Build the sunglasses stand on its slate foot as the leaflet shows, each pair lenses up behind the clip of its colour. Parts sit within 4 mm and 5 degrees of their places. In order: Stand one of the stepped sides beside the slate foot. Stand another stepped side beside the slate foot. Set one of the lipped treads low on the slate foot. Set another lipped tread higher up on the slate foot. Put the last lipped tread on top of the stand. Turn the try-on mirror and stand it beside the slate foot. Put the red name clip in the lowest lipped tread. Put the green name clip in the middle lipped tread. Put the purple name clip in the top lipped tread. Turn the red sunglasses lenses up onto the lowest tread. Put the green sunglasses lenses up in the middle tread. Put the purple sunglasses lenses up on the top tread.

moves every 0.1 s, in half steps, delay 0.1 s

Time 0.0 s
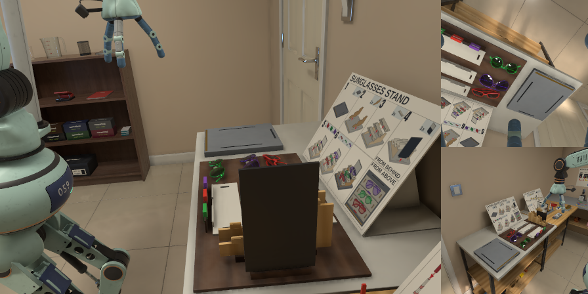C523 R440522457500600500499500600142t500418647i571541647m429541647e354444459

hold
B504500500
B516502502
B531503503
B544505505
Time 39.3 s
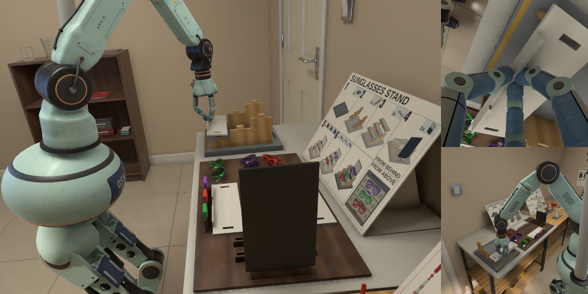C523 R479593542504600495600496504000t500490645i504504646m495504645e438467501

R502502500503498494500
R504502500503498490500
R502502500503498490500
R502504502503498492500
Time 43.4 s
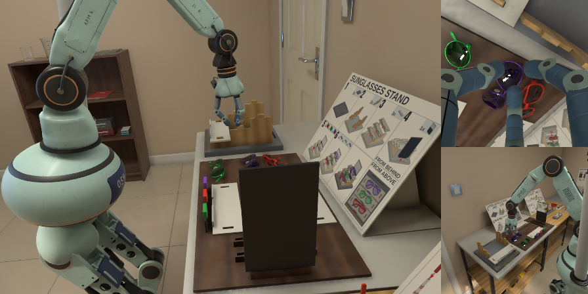C523 R506585494506600500600494505025t500479647i518510647m482510647e444463475

R558524389498500502500
R558524389500502502500
R558524391500502502500
R558526387500500504500
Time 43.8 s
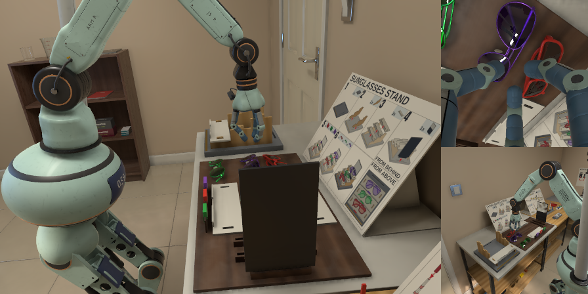C523 R519591469504600500600496504025t500479647i518510647m482510647e454470465

R558524391
R558524391498500502500
R553522399498502502500
R548522406
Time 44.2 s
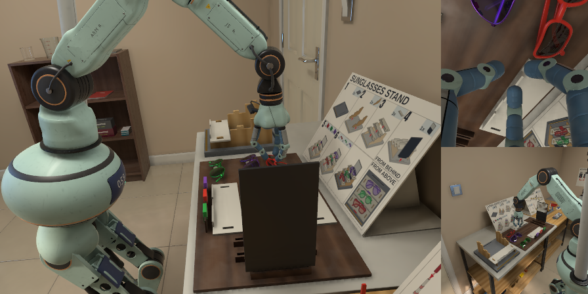C523 R531596445501600500600499505025t500479647i518510647m482510647e463482454

R535516433500500500500
R522510460
R512502481
hold
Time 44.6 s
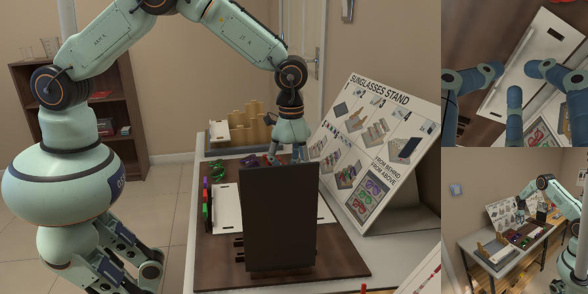C523 R538599433500600500600500504025t500479647i518510647m482510647e467488448

R500500500
hold
R500502502
R498512502
R498524502
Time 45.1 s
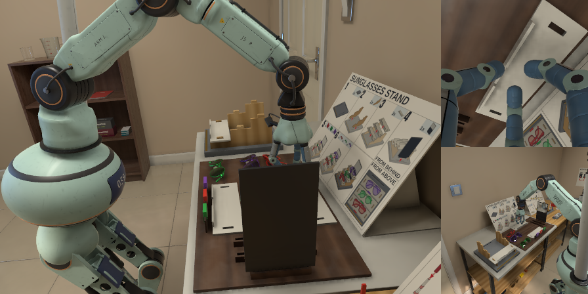C523 R538599432500600500600500504025t500479647i518510647m482510647e467488448

R498538500
R498544500
R498540500
R500528502
